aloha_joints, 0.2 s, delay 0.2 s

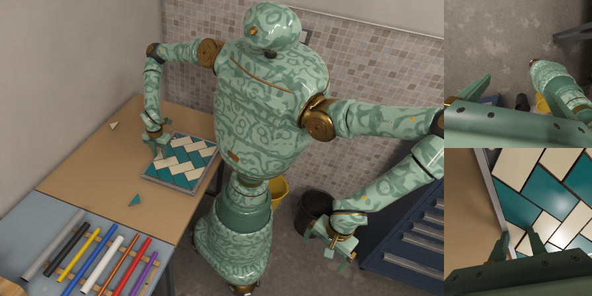R joints 25 73 -66 121 77 -72 -136, 259 -321 833, -5 11 -99, -43 89 12, 38. L joints 1 126 -46 138 93 -37 46, 212 441 997, 0 0 -100, -1 -100 0, 110. Torso joints 407. Base. Camera 771 495 1808, -54 -48 -69, -72 69 8
[0.026, 2.193, -0.807, 2.402, 1.617, -0.648, 0.797, 1.00, 0.444, 1.268, -1.155, 2.106, 1.343, -1.261, -2.369, 0.35, 0.407, 0.000, 0.000, 0.000]

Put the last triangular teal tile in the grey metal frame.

[0.026, 2.194, -0.807, 2.402, 1.617, -0.647, 0.797, 1.00, 0.459, 1.288, -1.148, 2.137, 1.369, -1.284, -2.353, 0.43, 0.407, 0.000, 0.000, 0.001]
